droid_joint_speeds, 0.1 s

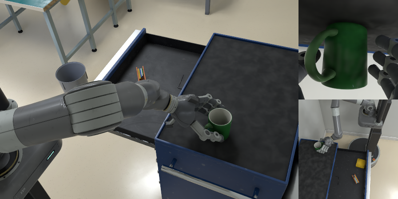R joints -11 62 52 114 -161 74 16, 560 476 163, 76 33 -56, -40 92 0, 94, tips 0 -61 176, 30 54 178, 0 56 178, -30 51 178. Torso joints 886. Camera 726 -226 1062, -35 58 -73, 90 43 -9

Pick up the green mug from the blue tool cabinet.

[0.03, 0.03, 0.04, -0.04, 0.00, -0.01, -0.06, 0.44, 0.000, 0.015, 0.000, 0.000, -0.014, 0.000, 0.000, -0.014, 0.000, 0.000, -0.014, 0.000, -0.006]
